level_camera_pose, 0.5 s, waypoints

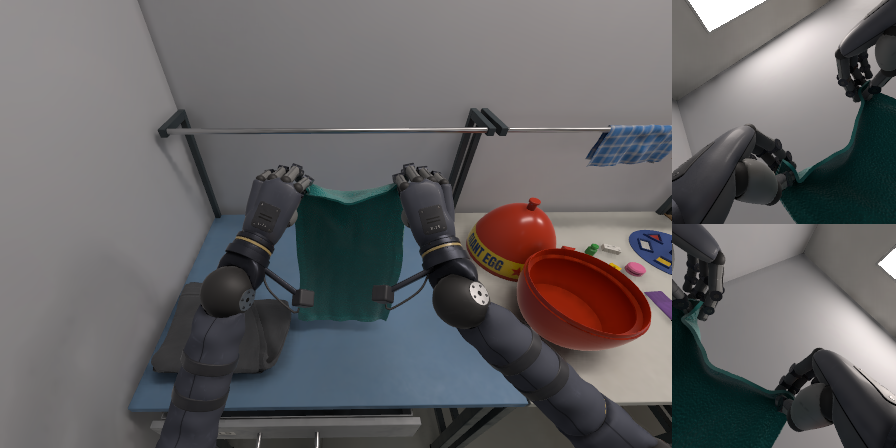R 117 299 434, -7 26 96, -24 -94 23, 0, tips 14 45 121, 20 58 125, 4 56 124, -13 52 122, -27 54 109. L -62 299 435, 21 25 94, -32 93 -18, 0, tips 17 -44 122, 24 -56 125, 4 -54 124, -12 -50 122, -27 -52 110. Base. Head 0 42. Camera 1548, 0 67 74, 100 0 0
R529575359493526596476406523000t500500500i500500500m500500500r500500500l500500500 L485575359521525594468593482000t500500500i500500500m500500500r500500500l500500500 B500500500 E500500

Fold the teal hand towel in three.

R532577371491528596473407524000t504524487i500482493m501494498r500501500 L486577371519528594468592479000t503472485i495518492m501507496
